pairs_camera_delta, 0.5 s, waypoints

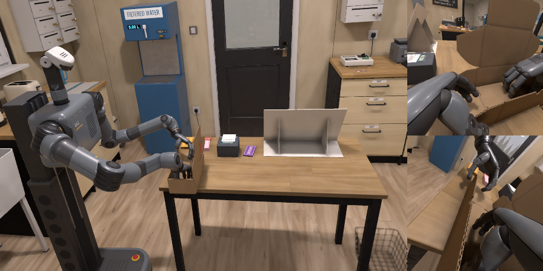R -104 234 1595, 9 89 44, 38 -44 81, 71, tips 17 2 124, 28 92 125, 6 88 124, -16 90 121. L -113 114 1754, -8 96 -25, -97 -2 24, 54, tips 17 -11 124, 27 -82 125, 6 -82 125, -16 -83 121. Base. Camera 1725, -8 -89 -44

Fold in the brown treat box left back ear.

R: position x=+1 y=+13 z=+3 rotation rx=-0.9 ry=-0.2 rz=+0.8 grip=-16 thumb thumb_x=+0 thumb_y=+10 thumb_z=+0 index index_x=+0 index_y=-6 index_z=+0 middle middle_x=+0 middle_y=-1 middle_z=+0 ring ring_x=+0 ring_y=+0 ring_z=+0 | L: position x=+48 y=+16 z=-37 rotation rx=+0.0 ry=-0.2 rz=-0.1 grip=+1 thumb thumb_x=+0 thumb_y=+0 thumb_z=+0 index index_x=+0 index_y=+0 index_z=+1 middle middle_x=+0 middle_y=+0 middle_z=+0 ring ring_x=+0 ring_y=+0 ring_z=+0 | base forward=+0 left=+0 turn_left=+0.0
